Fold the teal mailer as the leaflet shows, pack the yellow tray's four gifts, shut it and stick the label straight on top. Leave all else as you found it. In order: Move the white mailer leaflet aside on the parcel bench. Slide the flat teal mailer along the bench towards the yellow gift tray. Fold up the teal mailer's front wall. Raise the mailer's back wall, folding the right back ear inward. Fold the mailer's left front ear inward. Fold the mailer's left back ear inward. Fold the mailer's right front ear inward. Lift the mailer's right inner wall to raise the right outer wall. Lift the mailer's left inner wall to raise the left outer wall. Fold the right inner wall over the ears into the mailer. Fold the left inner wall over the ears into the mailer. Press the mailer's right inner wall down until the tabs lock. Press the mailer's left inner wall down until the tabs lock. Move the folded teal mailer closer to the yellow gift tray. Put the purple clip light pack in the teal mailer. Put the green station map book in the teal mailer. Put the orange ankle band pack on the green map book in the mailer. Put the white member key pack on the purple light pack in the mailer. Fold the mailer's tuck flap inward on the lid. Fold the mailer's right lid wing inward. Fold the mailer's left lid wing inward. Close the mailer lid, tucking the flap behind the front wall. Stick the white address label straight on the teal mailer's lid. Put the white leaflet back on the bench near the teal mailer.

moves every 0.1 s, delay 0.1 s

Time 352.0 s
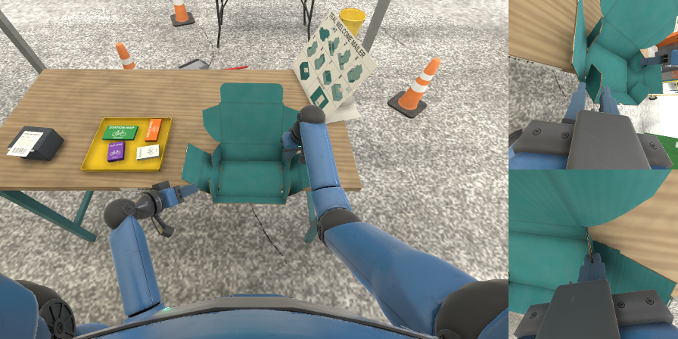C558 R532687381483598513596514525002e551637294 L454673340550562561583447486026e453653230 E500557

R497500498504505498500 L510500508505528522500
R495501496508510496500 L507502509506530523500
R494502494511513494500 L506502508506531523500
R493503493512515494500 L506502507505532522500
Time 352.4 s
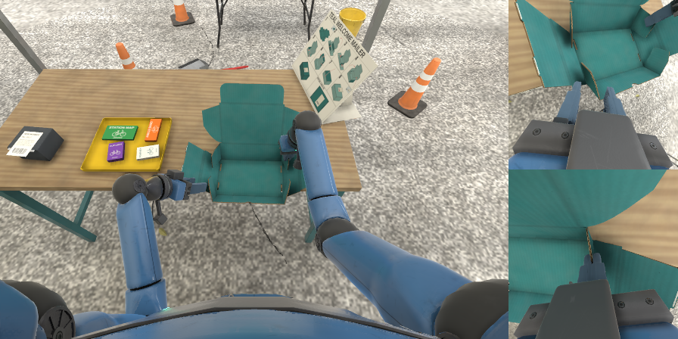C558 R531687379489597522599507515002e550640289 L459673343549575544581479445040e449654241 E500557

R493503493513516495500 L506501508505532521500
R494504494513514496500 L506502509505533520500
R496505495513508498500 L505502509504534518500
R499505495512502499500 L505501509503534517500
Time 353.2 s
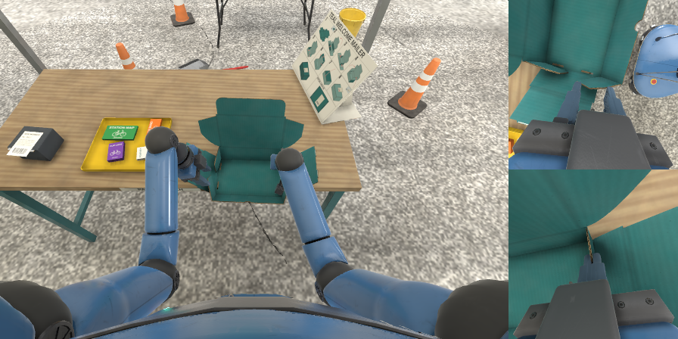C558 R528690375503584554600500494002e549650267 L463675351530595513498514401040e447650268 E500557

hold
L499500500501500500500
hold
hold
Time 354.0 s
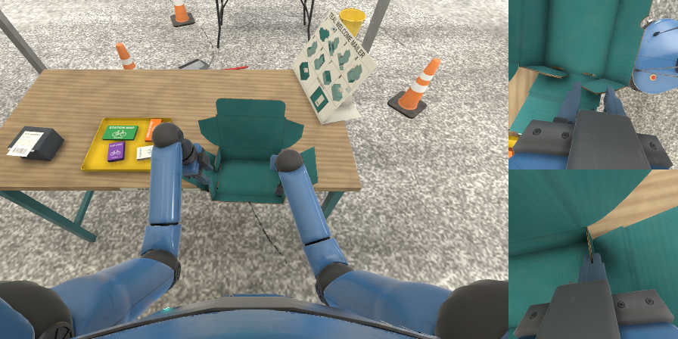C558 R528690374504584554600500494002e549650267 L464679355529595507497509400040e448648273 E500557

L503504516
L504505516
L505506516
L505507515
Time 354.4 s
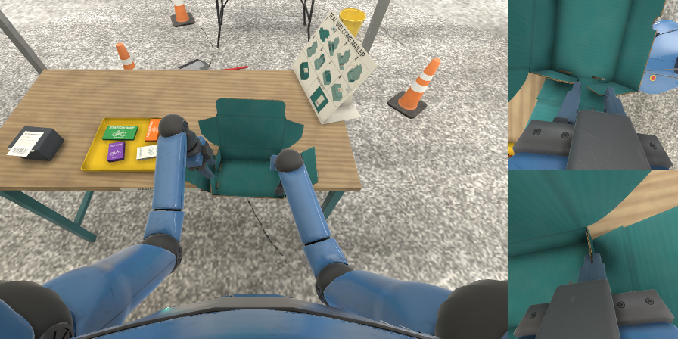C558 R528690375504584554600500494002e549650267 L465681362529596505496506400040e448645281 E500557

L504509514
R500500501500500500522 L503510512
L502511510
L501511508
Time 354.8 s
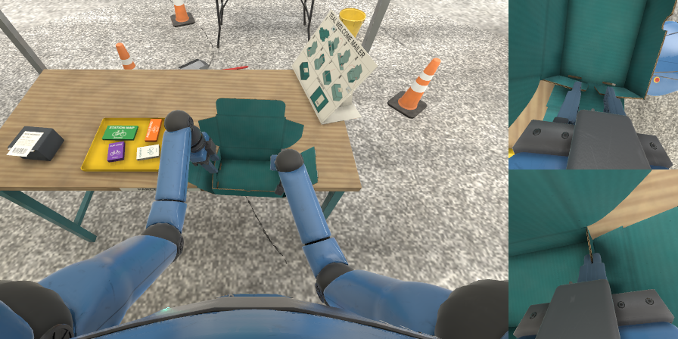C558 R528690375504584554600500494002e549650267 L467684368529596505497506400039e449642286 E500557

L500509504
hold
L500506500
R500497499
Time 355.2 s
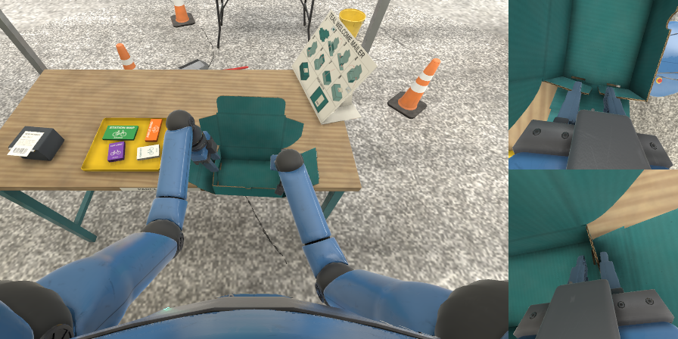C558 R528690375504584554600500494024e549650268 L467685371529595506497507400039e449641289 E500557

R504479490501500500500
R510460482501500500540
R523456485502500499540
R537462493503500499540
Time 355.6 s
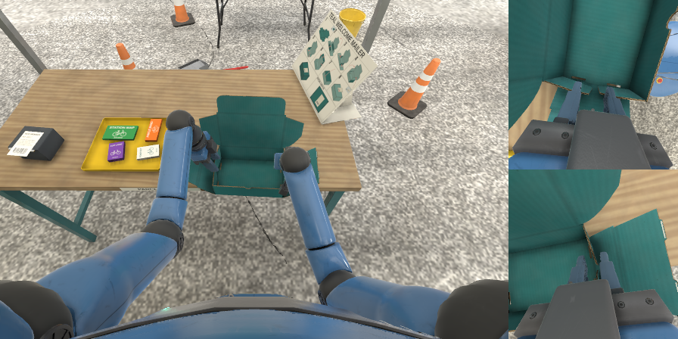C558 R531678369504583556600500494024e550651264 L467685371529595506497507400039e449641288 E500557

R549473501502499499540
R555485506502499499540
R557498508502499500532
R554511508502499500500
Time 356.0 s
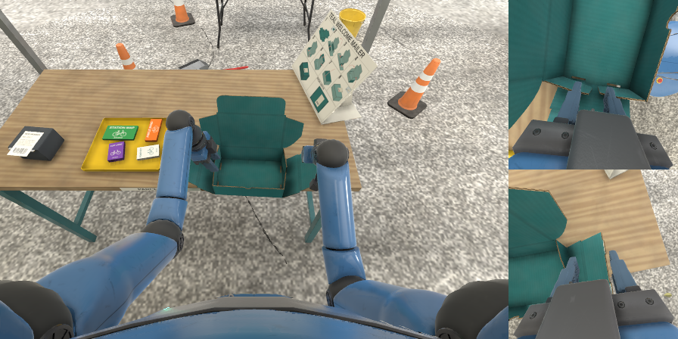C558 R553668370504581559600499495059e554652262 L467685370529595506497507400039e449641288 E500557

R541522507502499500500
R527527504502500501500
R513518502
R503506501
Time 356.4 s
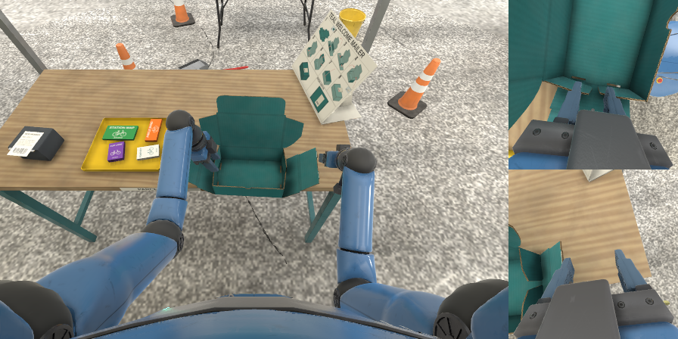C558 R570677372502579561600501496070e558652260 L467685370529596506497507400039e449641288 E500557

hold
hold
hold
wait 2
R500501502
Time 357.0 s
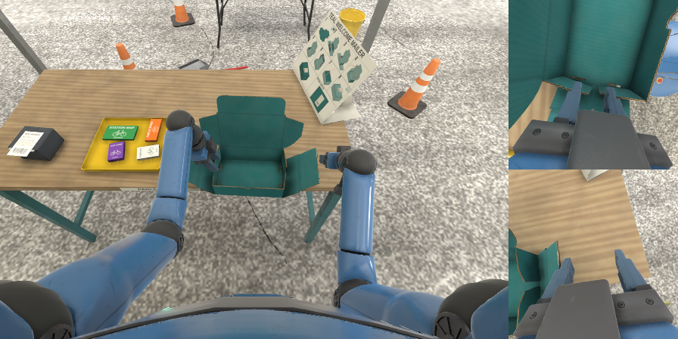C558 R570678372502579562600500496070e558652259 L467685370529595506497507400039e449641288 E500557

hold
R499501502
hold
hold
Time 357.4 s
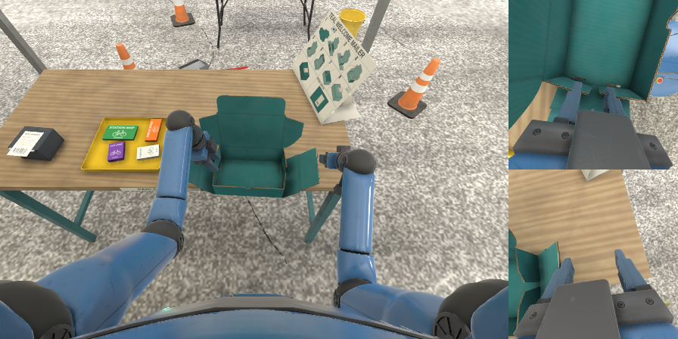C558 R570678372502579562600500496070e558652260 L467685370529595506497507400039e449641288 E500557

hold
R486495501
R471489502
R461485503
R455484503
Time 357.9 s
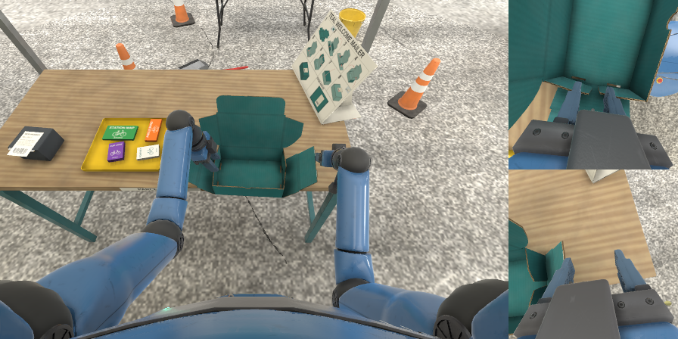C558 R563675372502578562600501496069e557652260 L467685371529596506497507400039e449641288 E500557

R452488504
R450497504
R452508503
R455519503499500499500
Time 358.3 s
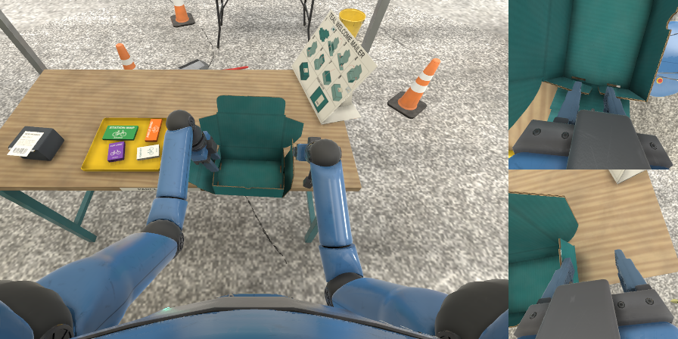C558 R543669373502578562600501496069e553651264 L467685371529595506497507400039e449641289 E500557

R464532503
R475534503
R489535502
R499537501500499500460
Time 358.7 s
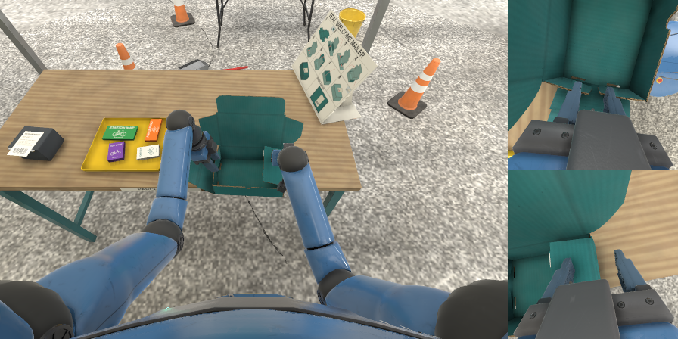C558 R527679374503579561600500495069e549651264 L467685370529595506497507400039e449641288 E500557

R503539500500500500460
R504538500499500500460
R504524500
R502509500500500500460
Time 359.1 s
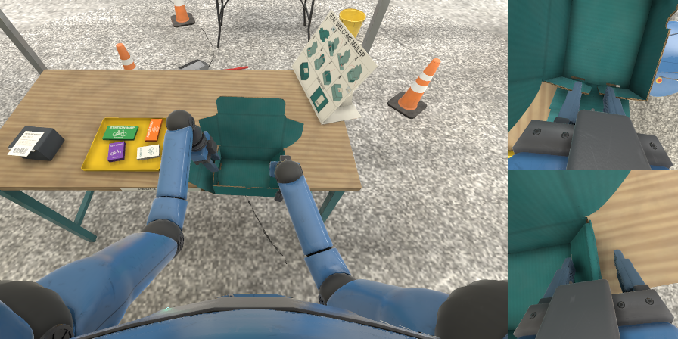C558 R527695374502579562600500496059e550652262 L467685370529595505497507400038e449641289 E500557

R501502501500500500460
R503503501500500499468
hold
hold
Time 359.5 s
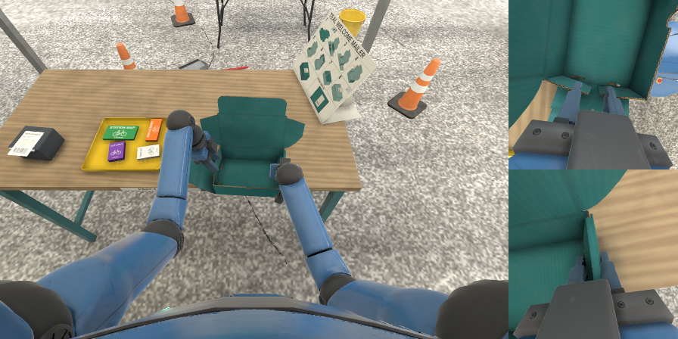C558 R527697374501579562600502496025e551652262 L467685371529595506496507400039e449641289 E500557

hold
hold
hold
hold
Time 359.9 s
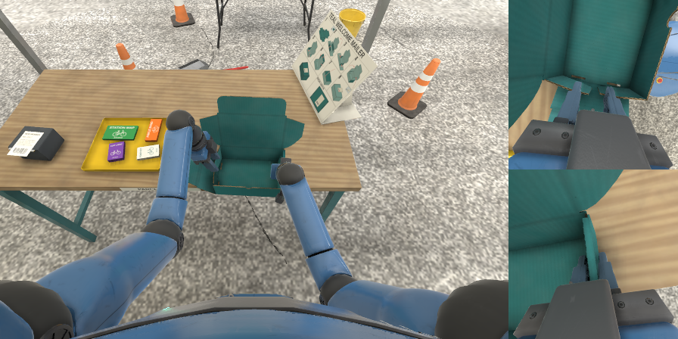C558 R527696374500579562600503496019e551652261 L467685371529595506497507400039e449641289 E500557

hold
hold
hold
L491491500500490498531
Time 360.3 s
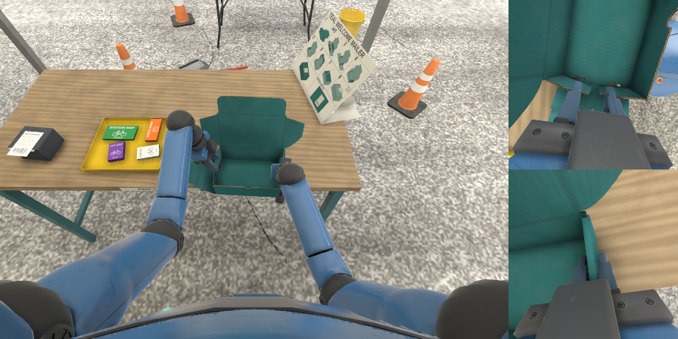C558 R527696374500579562600503497019e551652261 L467685371529595506497507400039e449641289 E500557

L481477501502478496500
R502503501 L472475503504469494500
L467481505505463492500
L464487508505460490500
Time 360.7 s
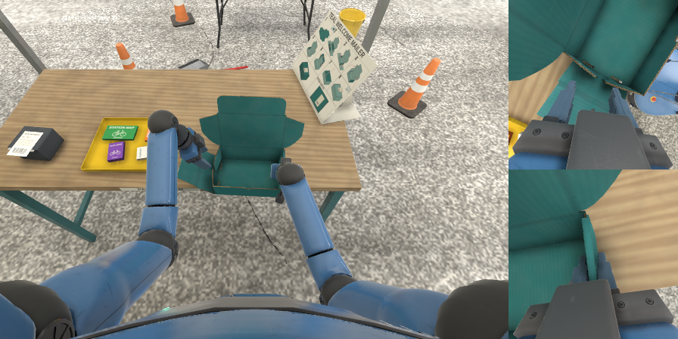C558 R527696373500579561600502496017e551652261 L458676371531593521534510406064e446644283 E500557

L462490510505459489500
L458494511505459490500
L455497511506460490500
L455505511506461491500
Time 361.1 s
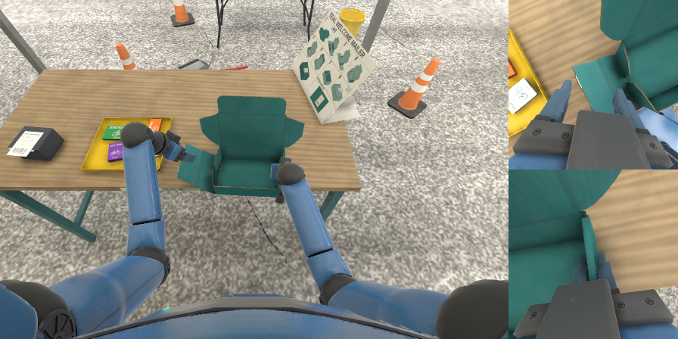C558 R528696373500579561600502496017e551652261 L440672375524585547584507446070e442647275 E500557

L459513510506465494500
L471521507505473496500
L486524503503482497500
L506511501501491499500
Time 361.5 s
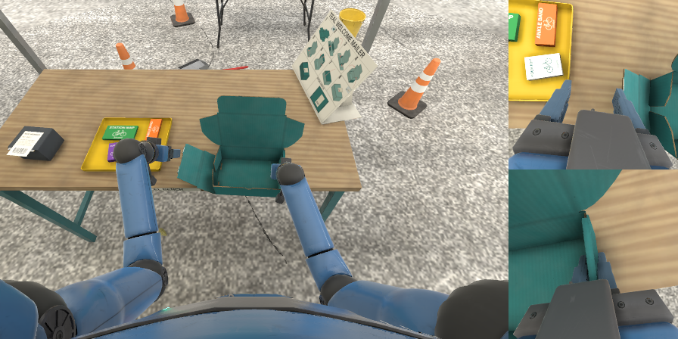C558 R528696373500579561600502496017e551652261 L424679378506579561600500490070e441650268 E500557

L524494500
L531483499
L534482498
L539484499
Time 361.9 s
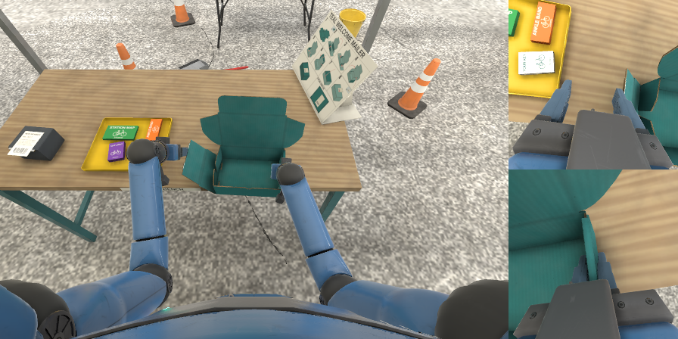C558 R528696374501579561600502496017e551652261 L434675378503579562600500496070e444650266 E500557

L544485499
R501503501500500498500 L547492499
L548500499
L547511499
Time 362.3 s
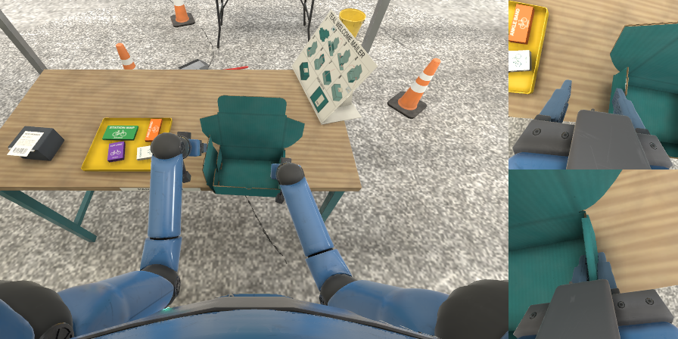C558 R528696374501579561600502496017e551652261 L453669377503579562600499495070e448650266 E500557

L543523499
L532531500
L520533500
L509534500
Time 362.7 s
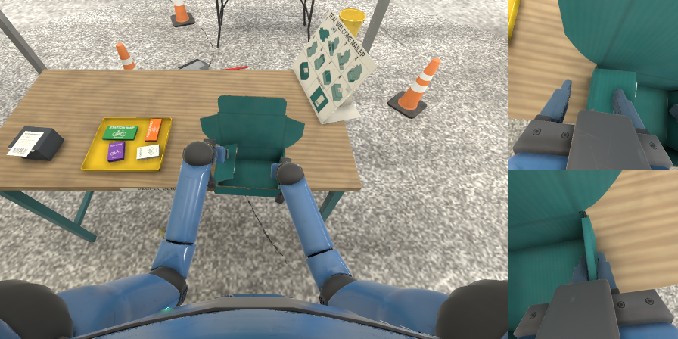C558 R528696373501579561600502496017e550652261 L469678376503579562600500496070e452651264 E500557

L500535500500501500460
L496537500500501500460
L496536500499500500460
L497523500
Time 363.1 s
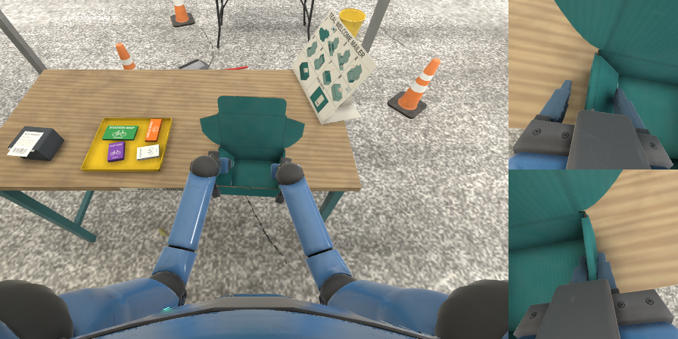C558 R528696373501579561600502496017e550652261 L469693376504578562600499495070e452651262 E500557

hold
L499502501500500501460
L499501501501500501460
hold
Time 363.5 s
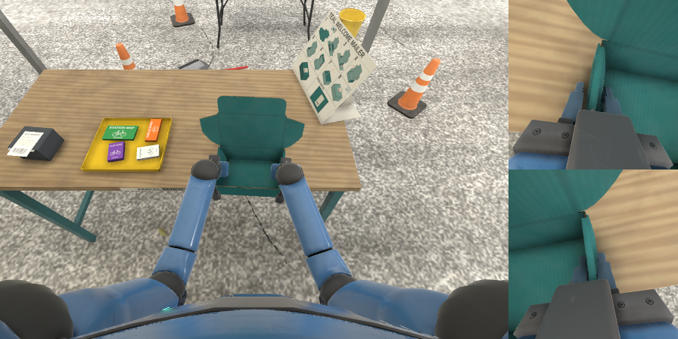C558 R528696374501579561600501496017e550652261 L469697376504579561600500495030e452651262 E500557

hold
hold
hold
hold
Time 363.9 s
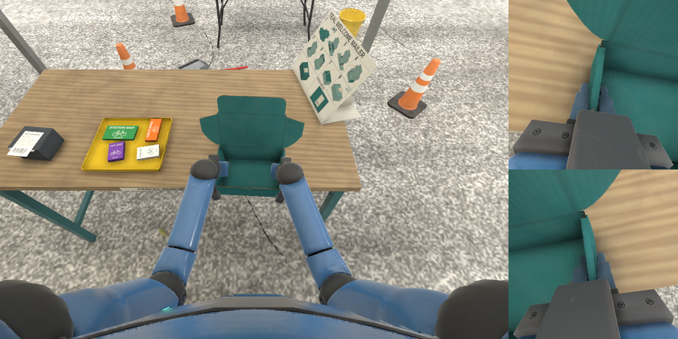C558 R528696374502579561600501496015e550652262 L469696376504579561600498495017e452651262 E500557

hold
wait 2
R503503500 L496502501
R506503500 L493502502
R509502500 L491502502
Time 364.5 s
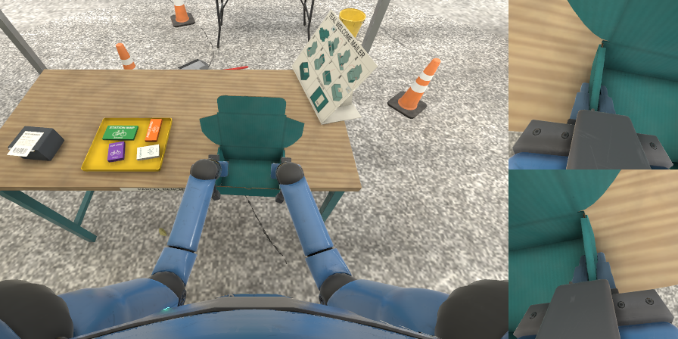C558 R528696374502579561600501496015e550652262 L469696376504579561600498495016e452651262 E500557

R510502500 L489502502501500502500
R511502500
R510502500
R506503500 L494502501
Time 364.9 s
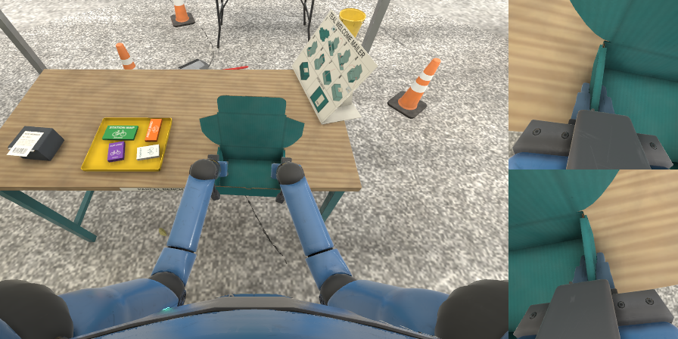C558 R528696373502579561600501496014e550652261 L468696376504579561600498495014e452651262 E500557

R501503501 L498503501
R500503501 L499503501
hold
hold
R500506501501500500508 L499506501501500501508
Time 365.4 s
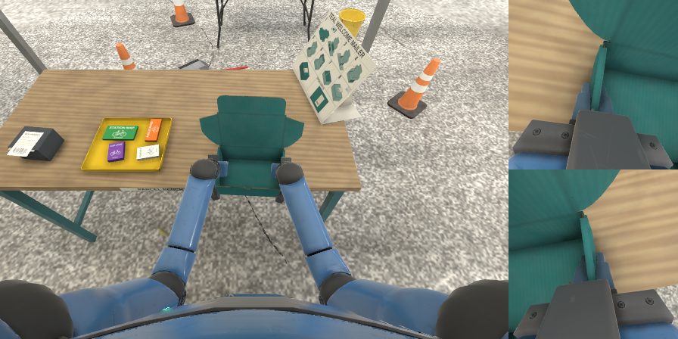C558 R528696374503579561600500495013e550651262 L468696376504579561600499495013e452651262 E500557

R500509501 L500509501
R500512501 L500512501
R500516501 L500515501500500500508
R500518500500499500508 L500518501500500500500
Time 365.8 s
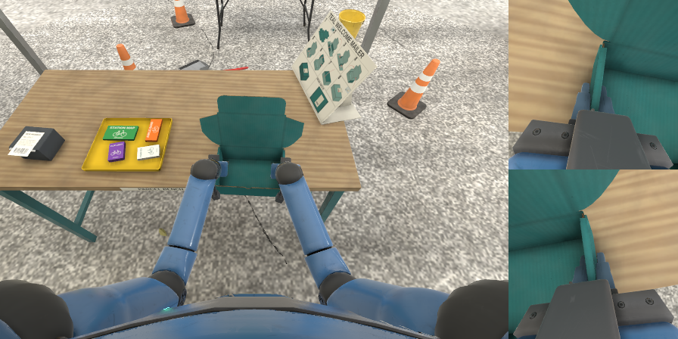C558 R528697375503579561600500495014e550652264 L468697378503579562600500495014e452651264 E500557

R500520500 L500520501500500500508
R500519501501499500508
hold
L500518502502500501500
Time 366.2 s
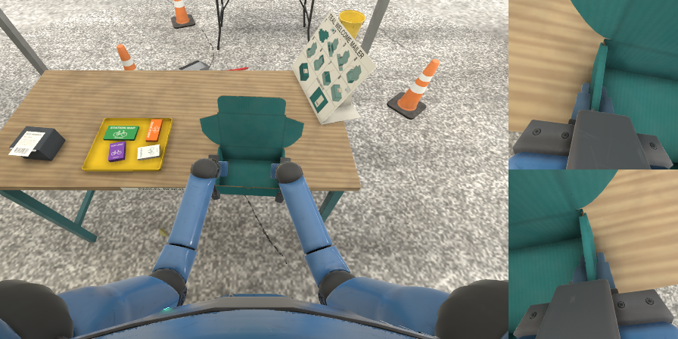C558 R528698375503580560600500495015e550651265 L468697378504580560600499495014e452651265 E500557

hold
hold
hold
R500519501 L500519502
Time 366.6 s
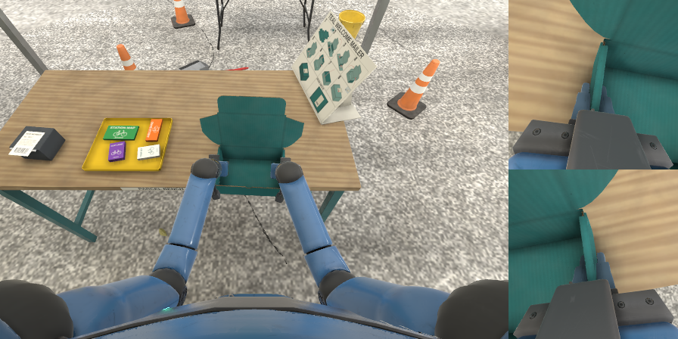C558 R528698375503580560600500495014e550651265 L468697378503580560600500495014e452651265 E500557

L500520502
R500520501 L500521502
R500521501
R500522501 L500522502
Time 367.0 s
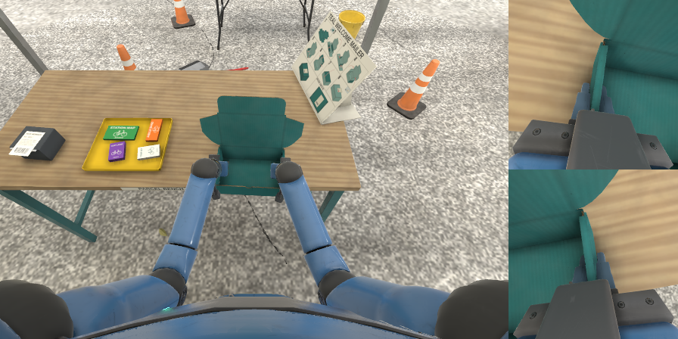C558 R528698376502580560600500495015e550651266 L468697378503580560600500495014e452651266 E500557

R501523502 L500523502
hold
L500523502
hold
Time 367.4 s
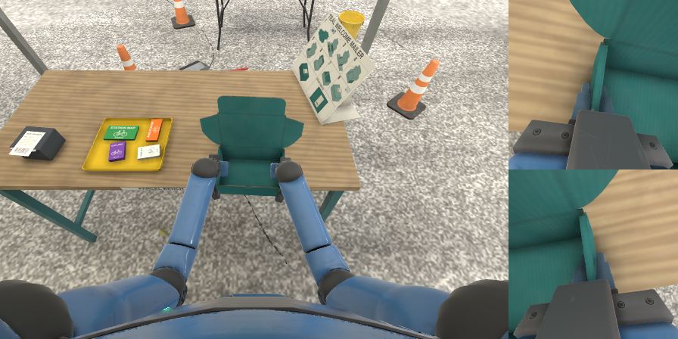C558 R528698376502580559600500495015e550651266 L468698379503580560600500495014e452651267 E500557

hold
hold
hold
hold
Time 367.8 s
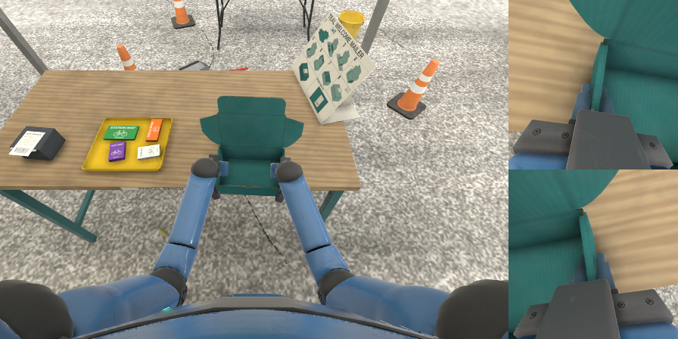C558 R528698376502580559600500495015e550651266 L468698379503580560600500495014e452651266 E500557

R503516502503499499490 L497517502503500500490
R506510501 L494510502
R508504502 L491504503
R511498502 L489499503
R511497502503499500500 L489498503
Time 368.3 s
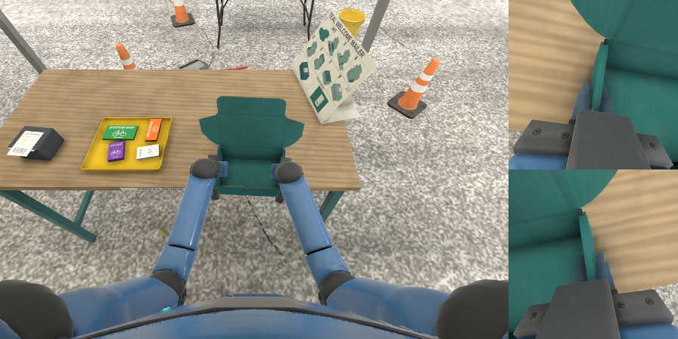C558 R528697373503581559600500495014e550651263 L468697376503580560600499495014e452651263 E500557

L490499502
R506501499 L495501500
R501502499 L499501500
R500502499 L500502500500500500500
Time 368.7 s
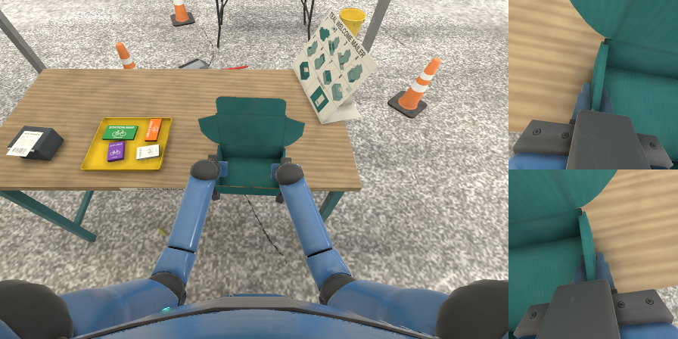C558 R528696373503579562600500495014e550652261 L468696376503579562600500495013e452651261 E500557

hold
hold
R500503500500499500508 L499504501501500500508
R500507500 L500507501
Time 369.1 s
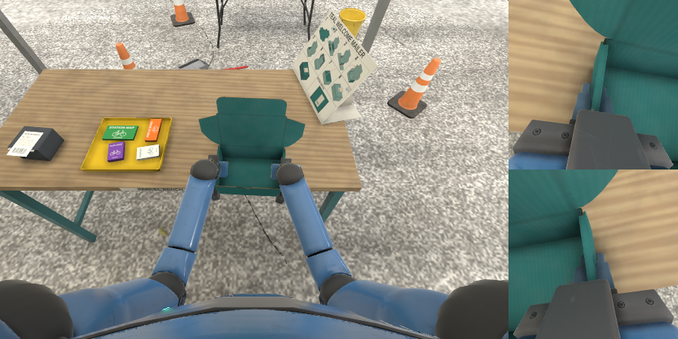C558 R528697373503579561600500495013e550652261 L468697376503579561600500495013e452651261 E500557

R500510500 L500510501
R499513500 L500514501
R499516500 L500516501501500500508
R499518500502500500508 L500518500
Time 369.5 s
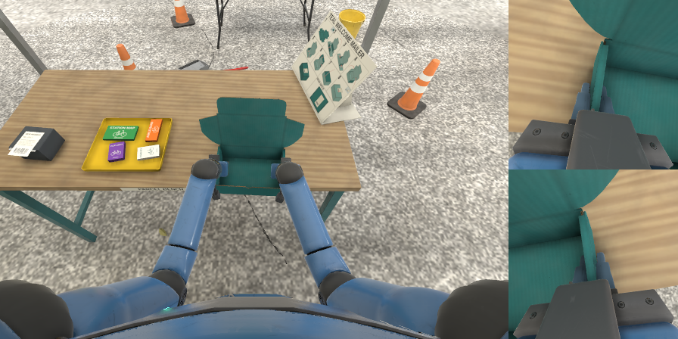C558 R528698375503580560600500495014e550651264 L468697378503579561600500495014e452651264 E500557

R500518500 L500518500
hold
hold
hold
R500505499502499500506 L500504498502500500506
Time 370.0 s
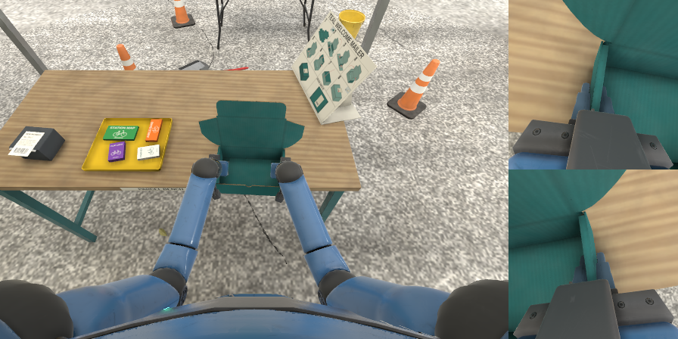C558 R528698375502580560600500495014e550651265 L468698378503580560600500495014e452651265 E500557

R500494497501499500500 L501492494501500500500
R501486492501499500500 L503484488501499500500
R502482484500499500500 L504481479501498500500
R503485475500498500500 L505485470501498500500
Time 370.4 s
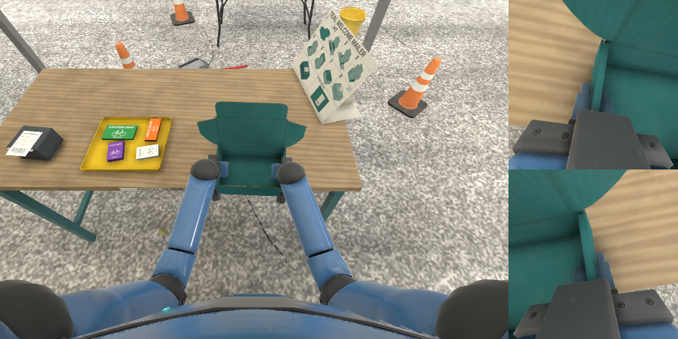C558 R529695371502580560600500497014e551652258 L469694372502580560600501496014e452652258 E500557

R504491471500498500500 L505490466500498500500
R504494470500498500500 L505494465500498500500
R504496472500498500500 L505496468500498500500
R502498483 L503498481
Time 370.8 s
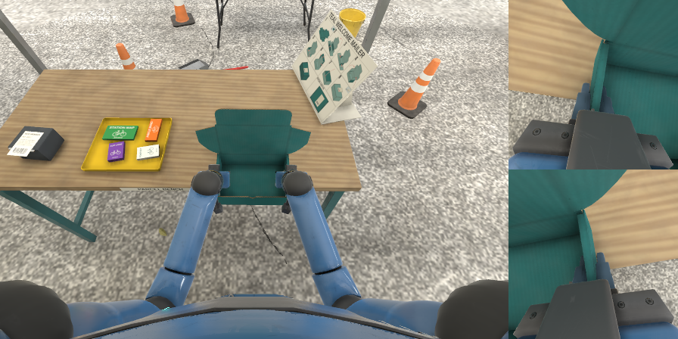C558 R531690360500580560600500500014e554653249 L471689360499580560600501500014e450654248 E500557

hold
R499500500
hold
hold
